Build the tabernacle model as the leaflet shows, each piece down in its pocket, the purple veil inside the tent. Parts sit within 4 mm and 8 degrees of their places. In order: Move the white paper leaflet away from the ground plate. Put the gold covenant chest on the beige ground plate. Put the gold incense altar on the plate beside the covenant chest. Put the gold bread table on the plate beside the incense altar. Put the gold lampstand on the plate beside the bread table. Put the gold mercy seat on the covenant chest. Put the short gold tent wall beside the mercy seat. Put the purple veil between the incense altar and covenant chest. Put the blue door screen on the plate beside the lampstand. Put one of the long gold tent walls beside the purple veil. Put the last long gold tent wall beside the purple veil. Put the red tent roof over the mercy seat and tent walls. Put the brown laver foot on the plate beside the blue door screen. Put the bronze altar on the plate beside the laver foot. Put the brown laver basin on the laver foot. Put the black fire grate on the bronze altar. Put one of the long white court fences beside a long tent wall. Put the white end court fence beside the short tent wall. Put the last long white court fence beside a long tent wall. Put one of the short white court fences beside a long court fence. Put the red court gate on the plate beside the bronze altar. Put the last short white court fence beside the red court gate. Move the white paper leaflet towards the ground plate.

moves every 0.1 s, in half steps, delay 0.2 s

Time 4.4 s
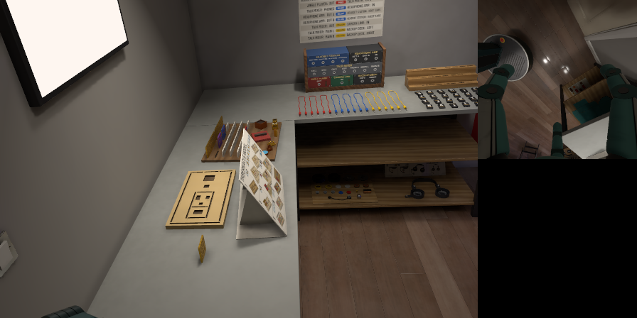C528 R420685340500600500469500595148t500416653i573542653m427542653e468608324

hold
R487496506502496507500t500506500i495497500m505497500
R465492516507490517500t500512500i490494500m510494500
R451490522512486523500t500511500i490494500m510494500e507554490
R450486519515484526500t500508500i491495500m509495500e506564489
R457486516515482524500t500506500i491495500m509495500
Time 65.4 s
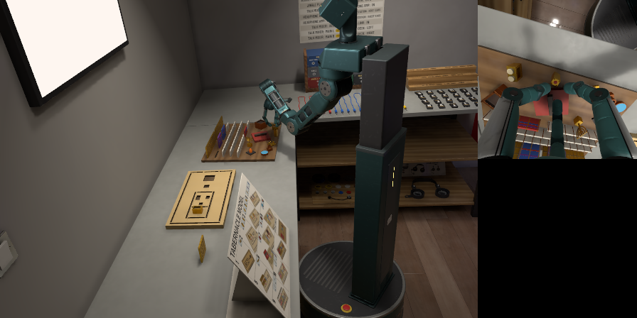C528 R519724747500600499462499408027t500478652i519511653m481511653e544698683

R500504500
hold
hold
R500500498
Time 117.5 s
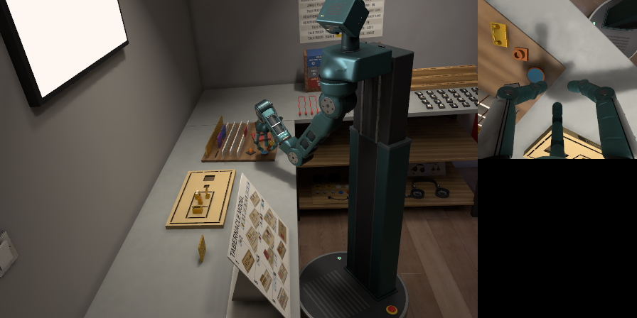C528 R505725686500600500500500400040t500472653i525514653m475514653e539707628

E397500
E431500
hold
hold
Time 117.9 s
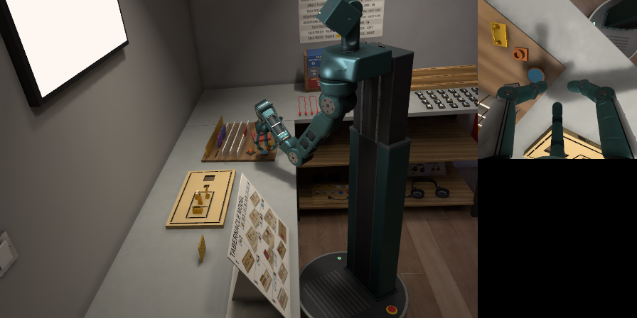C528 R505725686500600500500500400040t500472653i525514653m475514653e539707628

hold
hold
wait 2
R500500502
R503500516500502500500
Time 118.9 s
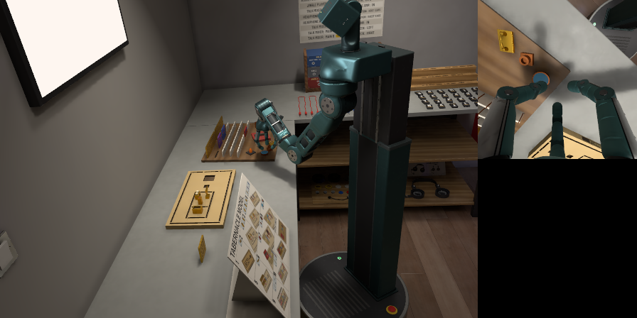C528 R506725691500600500497500400040t500472653i525514653m475514653e539706630

R518510599500514500500
R517518589502512500500
R514522571502510500500
R509520548
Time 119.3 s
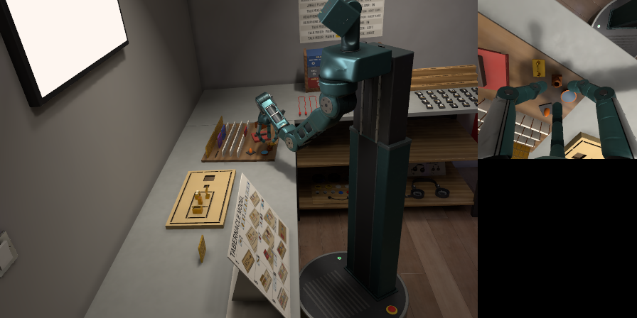C528 R509726711501600499487499401040t500472653i525514653m475514653e538697642

R504514526502504502500
R501508510
R500504502502500500500
hold
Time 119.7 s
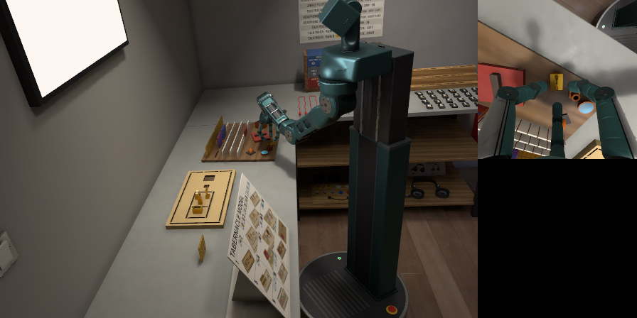C528 R511730720500600499483499402040t500472653i525514653m475514653e538692648

hold
R500500500
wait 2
R500508500
R500518500
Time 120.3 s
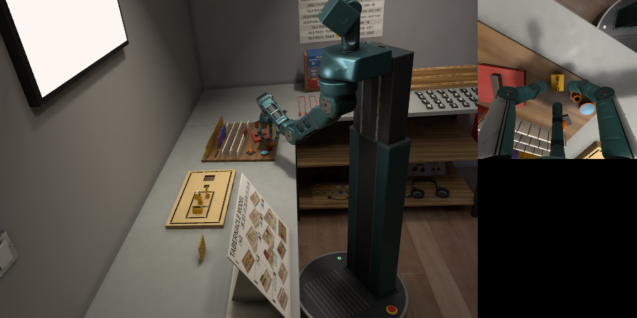C528 R511730720500600500483500401040t500472653i525514653m475514653e539692648

R500526500
R500528500
R500526498
R500520500502500500500
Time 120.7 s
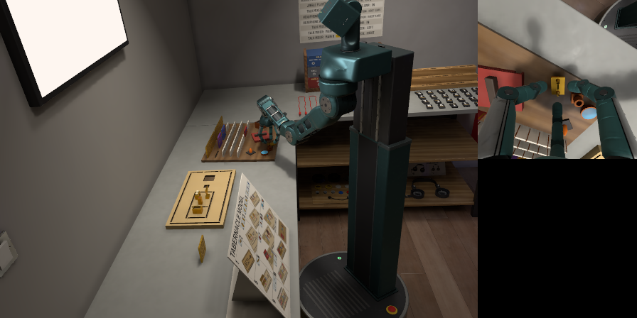C528 R511735720500600500483500401040t500472653i525514653m475514653e539693647

R500514500
R500510500
hold
hold
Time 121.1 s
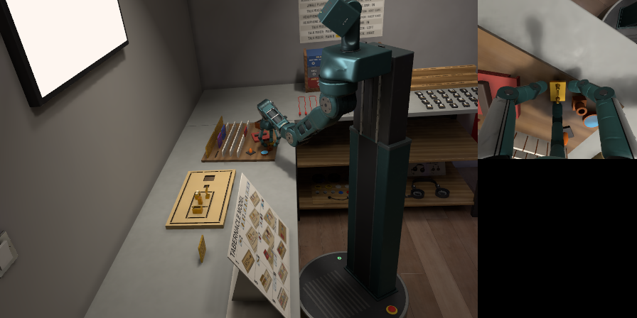C528 R511739720500600500483500402040t500472653i525514653m475514653e539694646

hold
Rt500505500i495497500m505497500
hold
Rt500505500i495497500m505497500
Rt500505500i495497500m505497500
Rt500501499i498499499m501499499
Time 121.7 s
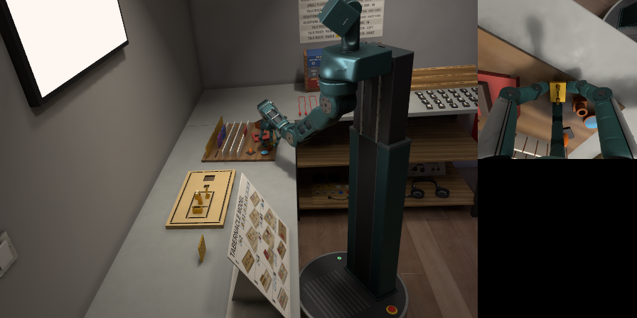C528 R511739720500600500483501401033t500476653i521512653m479512653e539694646

Rt500503498i494497497m505497497
Rt500507497i490494495m509495495
Rt500509497i488493495m511493495
hold
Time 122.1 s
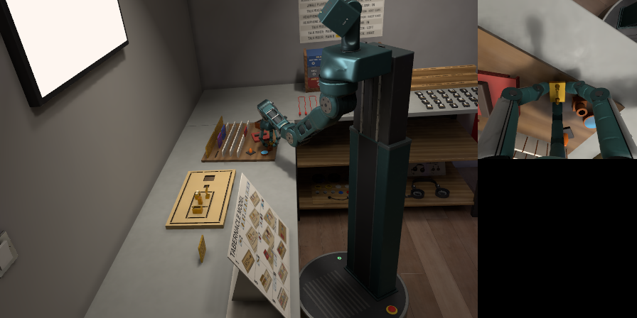C528 R511739720500600500483500401029t500477652i520511653m480511652e539694646

Rt500507497i491495496m508495497
Rt500506498i493495497m506497498
hold
hold
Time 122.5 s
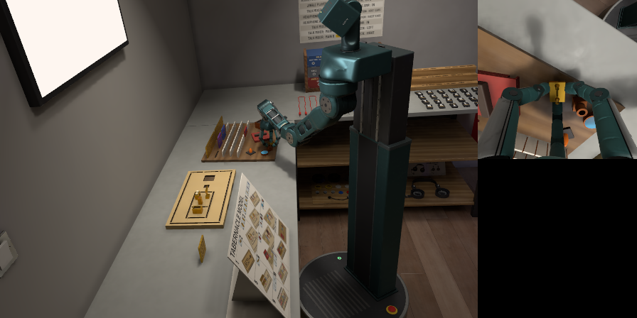C528 R511739720500600500483500401027t500478652i519511653m482511652e539694646

R500492500
R500486500
R500482500
R500482500
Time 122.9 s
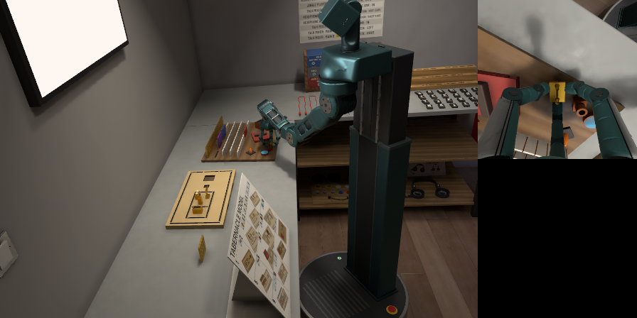C528 R511739720500600500483500401027t500478652i519511653m481511652e539694646

R500484500
R500488500
R500492500
hold
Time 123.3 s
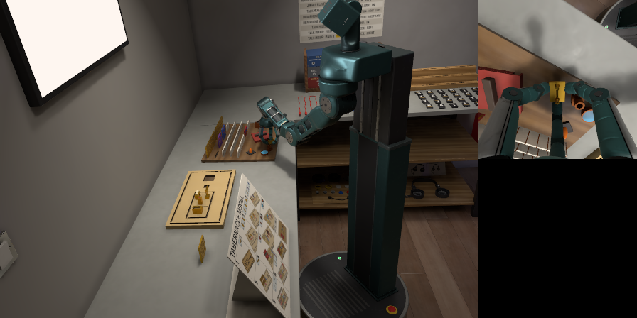C528 R511735720500600500483501402027t500478652i519511653m481511652e539693647

hold
hold
R498490498500502500500
R496478496500506500500i493495496
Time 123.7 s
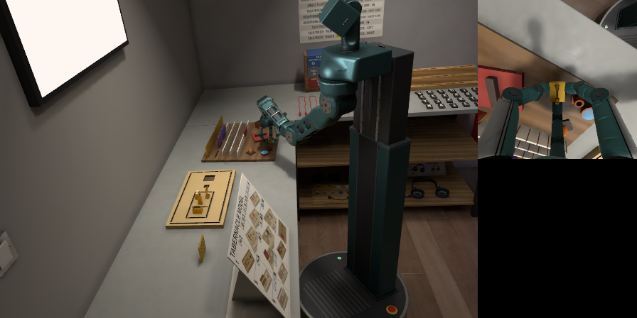C528 R511734720500600500483501401027t500478652i519511653m481511652e539693647

R485470491498516502500
R473470482498530502500i493494496
R456476467498550500500i493494496
R439484452496566500500i493494496
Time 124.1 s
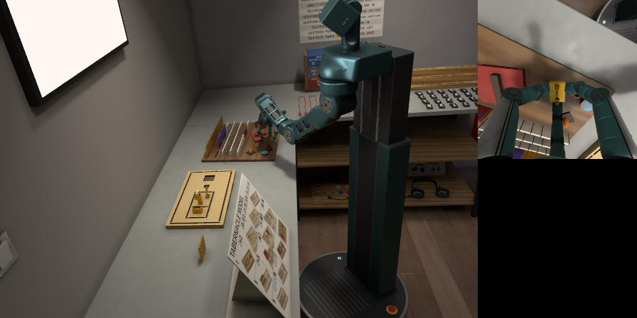C528 R509729719499600500474500403027t500478652i519511652m481511652e537692648

R428490442496572502500t500507497i492494496m507495497
R426494434496572500500t500508497i491493496m508494497
R426498430496572500500t500509496i490492495m509494495
R424500430498570502500i490492495m509494495
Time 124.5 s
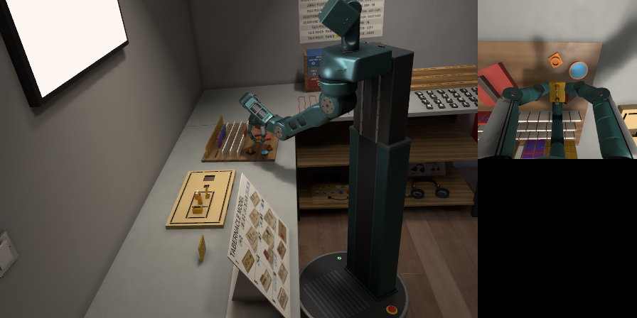C528 R495726708498600498432497427027t500478652i519511652m482511652e527685647

R423502444502558506500i490492495
R420502461505546510500i490492495m508494496
R417504455503548514500i490492495m508494496
R416504443501552514500i490492495m508494496
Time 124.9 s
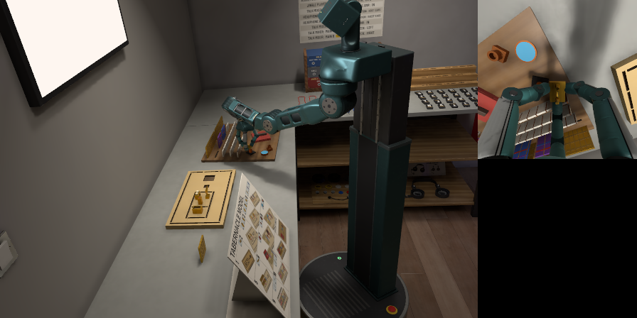C528 R478727695494600501406495465026t500478652i519511652m482510652e515674644

R425502444501548516500i490492495m508494496
R429500450503544520500i490492495m508494496
R427502446501548524500i490492495m508494496
R420500435498556526500i490492495m508494496
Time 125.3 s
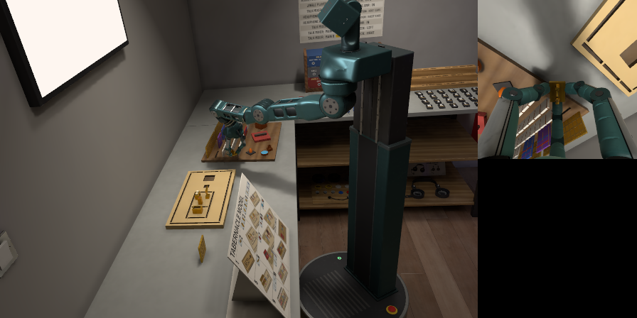C528 R461727684485599506401485500026t500478652i519511652m482510652e505660641

R423500424491562523500i490492495m508494496
R431496416487564517500i490492495m508494496
R442492407483566511500i490492495m508494496
R454494401476566503500i490492495m508494496
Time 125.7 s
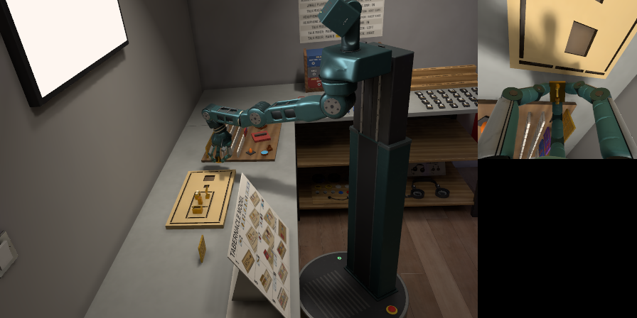C528 R444727669473595513414470541026t500478652i519511652m482510652e501660635

R466492396474562496500i490492495m508494496
R476488395475558489500i490491495m508494496
R484490403477550487500i490491495
R489490411481544487500i490491495
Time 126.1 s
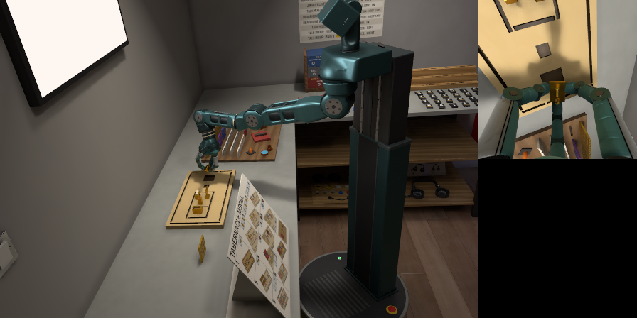C528 R435725647479597510444480580026t500478652i519511652m482510652e497659628

R490488406485546489500i490491495
R492488398487550489500i490491495
R498490402489548489500i490491495
R501492412493546488500i490491495
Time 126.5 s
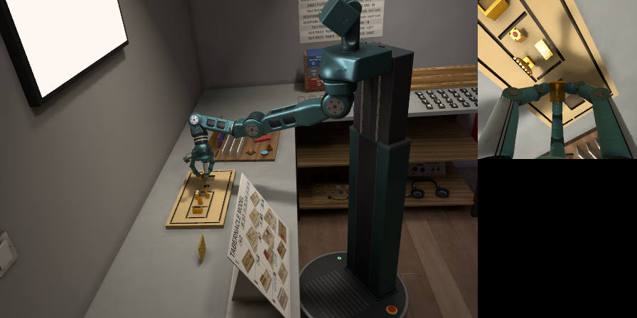C528 R432723626491600503475495597026t500478652i519511652m482510652e495665620

R493496408496556492500i490491495
R480498401498566498500i490491495m508494497
R480508397498572500500i490491495m508495497
R484516405496570502500i490491495m508494496
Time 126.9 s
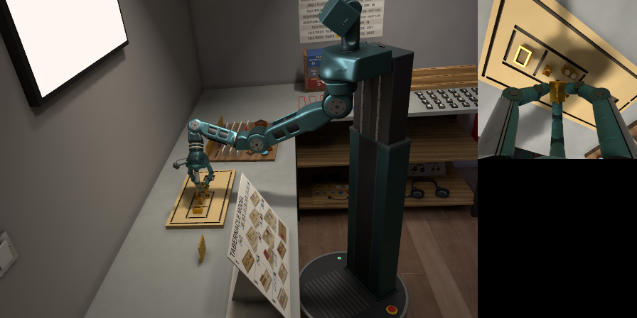C528 R431721605498600501514499599026t500478652i519511652m482510652e497676609

R492524430496552502500i491491495m508494496
R498528460498532502500i491491495m508494496
R499526482500516502500i491491495m508494496
R500520494500506500500i491491495m508494496
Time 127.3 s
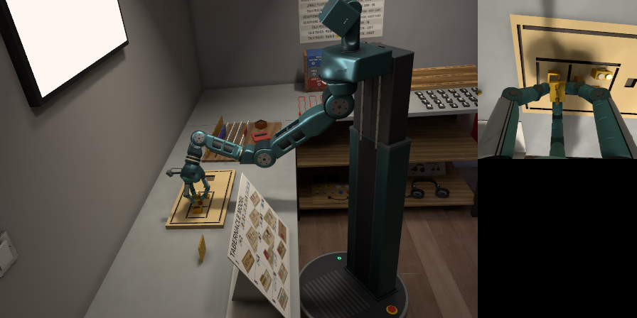C528 R428725587498600500555501583026t500478652i519511652m482510652e501687598

R500514498500502500500i491491495m508494496
R500508500i491491495m508494496
Rt500509496i491491495m508494496
Ri491491495m508494496
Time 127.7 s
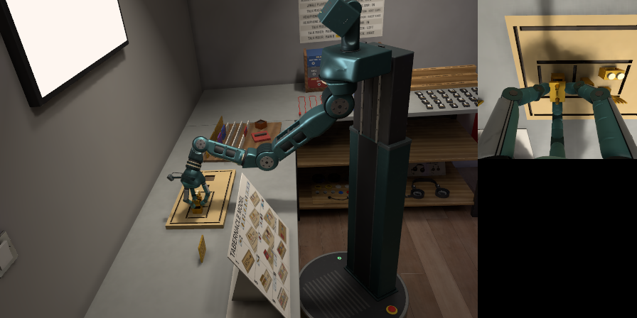C528 R428729586497600500560501580026t500478652i519511652m482510652e503689596

Ri491491495m508495496
Ri491491495m508495496
Ri491491495m508495496
Ri491491495m508495496
Ri491491495
Ri491491495
Ri491491495
Ri491491495
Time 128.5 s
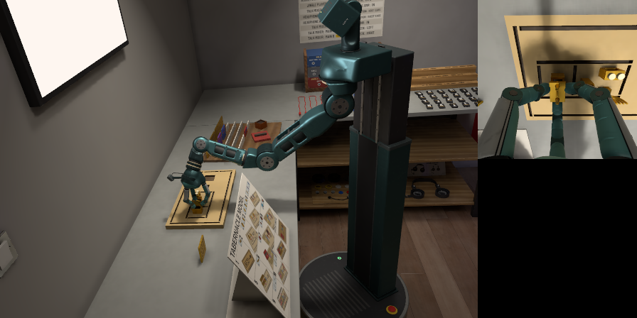C528 R428729586497600500559501580026t500478652i519511652m482510652e503690596

Ri491491495
R500504500498500498500i491491495
R500508500i491491495
R500510500498500498500i491491495
R500512500i491491495
R500510500i491491495
R500510500i491491495m507495497
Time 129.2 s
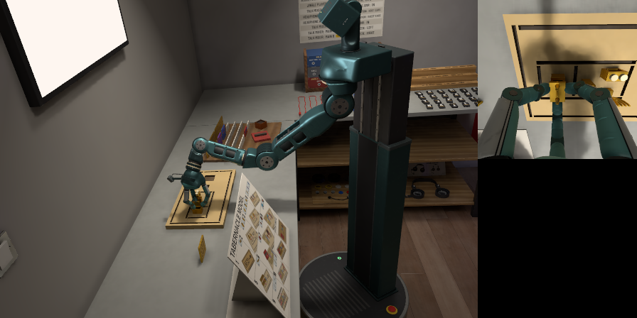C528 R428731586499600499559502580026t500478652i519511652m482510652e503689596

R500510500i491491495m507495497
R500510500i491491495m507495497
Ri491491495m508495497
Ri491491495
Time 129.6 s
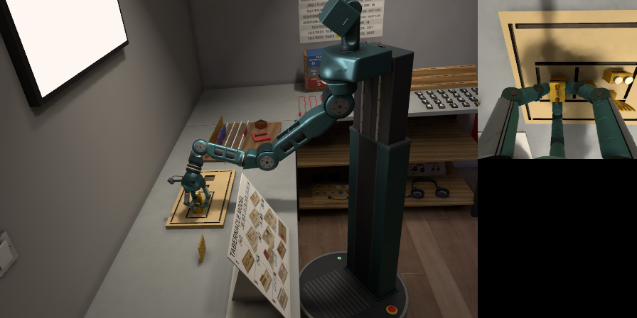C528 R428733586499600499559502580026t500478652i519511652m482511652e503690596

Ri491491495
Ri491491495
Ri491491495
Ri491490495
Rt500505498i495495498m504497498
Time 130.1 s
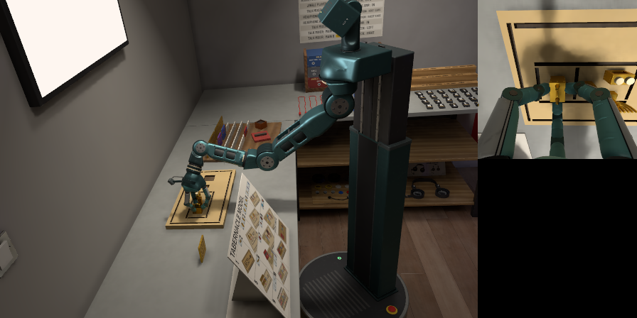C528 R428734586499600499559502580026t500478652i519511652m482511652e503690596

Rt500501500i499500500m501500500
Rt500499500i501500500m499500500
Rt500498500i501501500m499501500
Ri502501500m498501500
Rt500498500i502501500m497501500
Rt500497500i503502500
Rt500498500i502501500m497502500
hold
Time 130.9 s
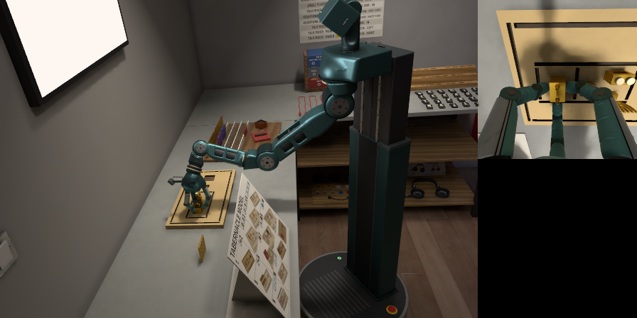C528 R428734586499600499559502580032t500475652i522513653m479512653e503690596

Rt500499500
R500500500
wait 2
R500482500t500505500i495497500m505497500
R502464498500498500500
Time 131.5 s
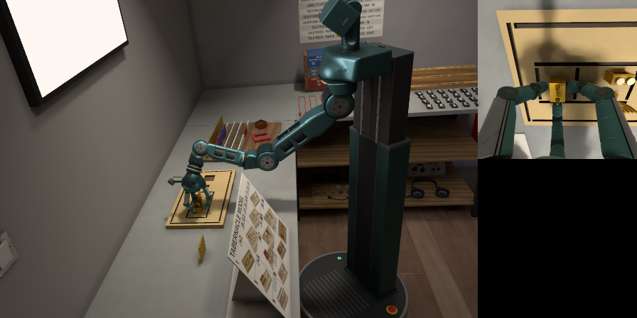C528 R428734586499600499559502580038t500473652i523514653m476514653e503690596

R503456484494488504500t500505500
R508458463486474507500t500501500i497499499m502499499
R512462435484460505500t500505498i493496497m507496497
R515466413486452505500t500501500i499499500m501499500
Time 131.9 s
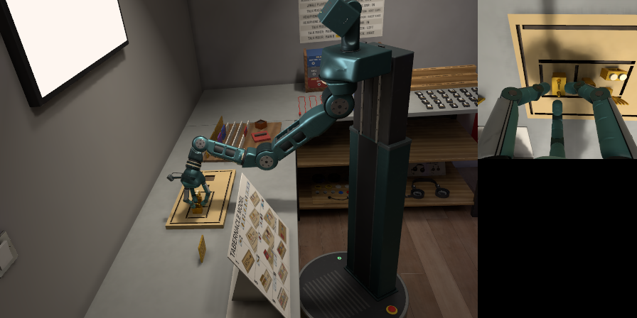C528 R428728585497600497556504583028t500478652i519511653m481511653e503689596

R518476399486448505500t500503499i496498499m504498499
R518484397488448507500t500505498i494496497m507496497
R518490397488450507500t500500501i502501501m498501501
R520496395488450509500
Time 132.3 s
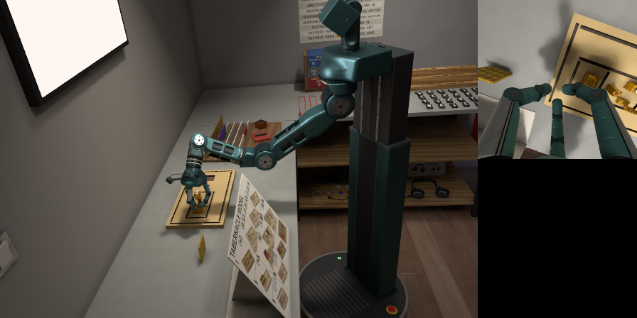C528 R431720567496599485525515595021t500480652i516509651m484509651e501686592

R520500397489452511500t500497502
R518506399491454511500m498501501
R517508409491460511500
R515510423492466508500
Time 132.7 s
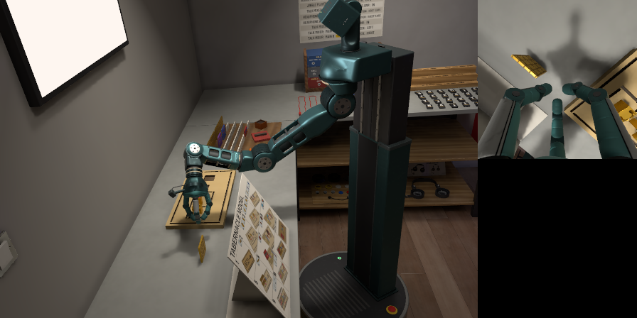C528 R435719544496597476487523596022t500480652i517510652m483510652e499683582

R509508445494476506500
R506508468496486504500
R503506486498494502500
hold
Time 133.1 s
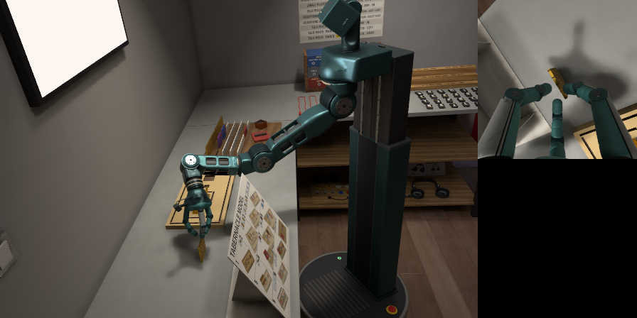C528 R438721527497595470462526589023t500480653i517510652m482510652e497678574

hold
R500500500
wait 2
R500508500
R498518500500498502500
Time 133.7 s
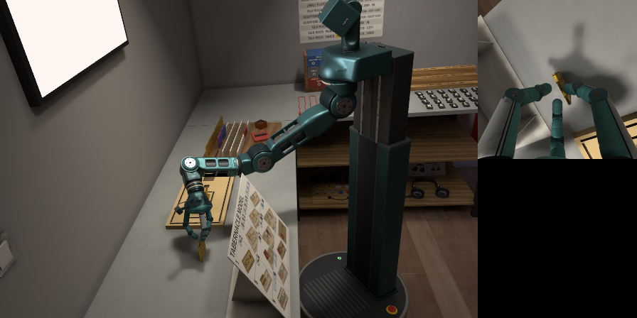C528 R439722525497595470459527587023t500480653i517510652m482510652e497677573

R498524500
R500526500
R500524500
R500518500
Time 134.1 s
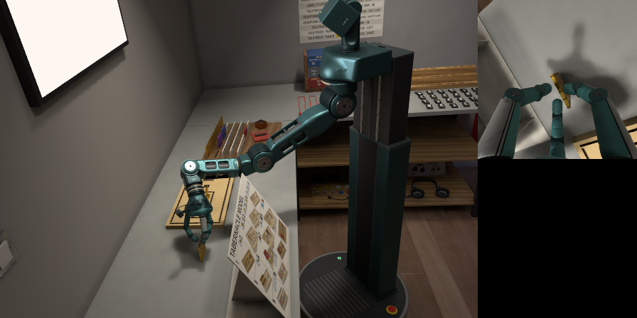C528 R438726525496595469458526587023t500480653i517510652m482510652e497677573

R500512500
R500510500
hold
R500500500
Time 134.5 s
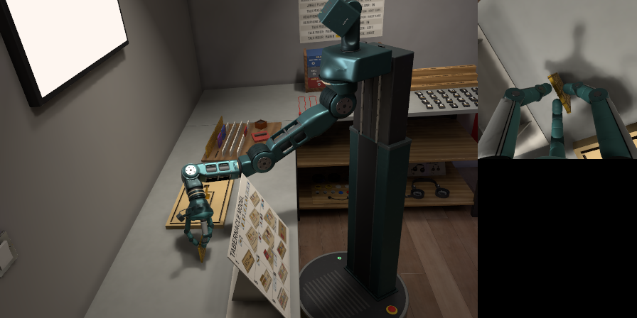C528 R438730525496595470458526587023t500480653i517510652m482510652e497678573

hold
hold
Rt500505500i496498500m504497500
hold
Rt500506500i496498500m505497500
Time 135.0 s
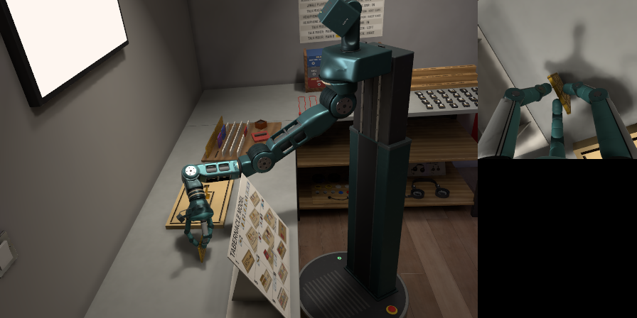C528 R438730525496595470458526587023t500480653i517510652m482510652e497677573

Rt500505500i496497500m505497500
Rt500505500i496498500m505497500
Rt500506500i495497500m505497500
Rt500500499i500500499m505497499
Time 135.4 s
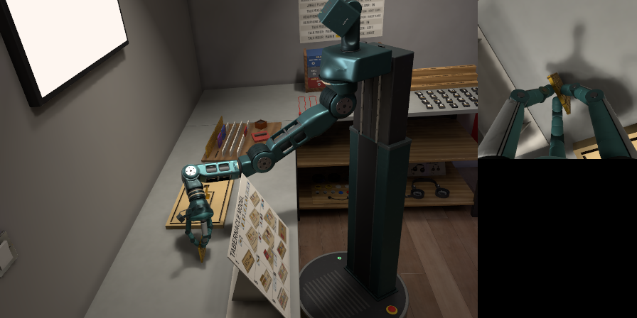C528 R438730525496595470458526587011t500487653i513508653m488507653e497678573

Rt500499499i500500499m506497499
Rt500504498i494497497m504498498
Rt500508497i489494495m507496495
Rt500511496i486492493m510494493
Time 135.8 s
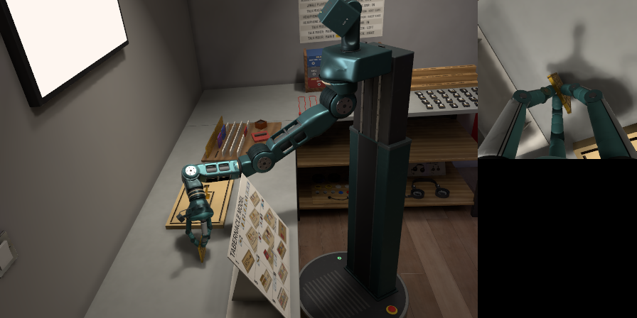C528 R438730525496595470458526587008t500489652i513508653m492505653e497678573

Ri486492493m511494493
hold
hold
R500494500
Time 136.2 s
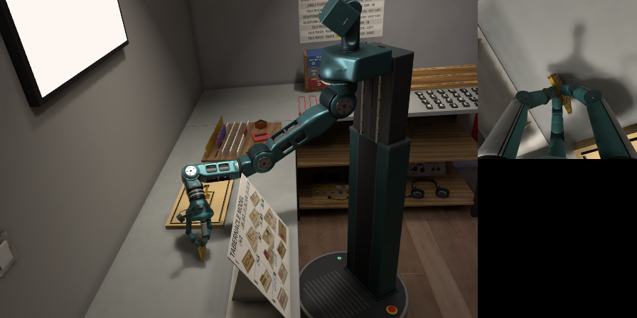C528 R438730525496595470458526587003t500492652i512507653m493504652e497678573

R500488500
R500480500
R500476500
R500478500
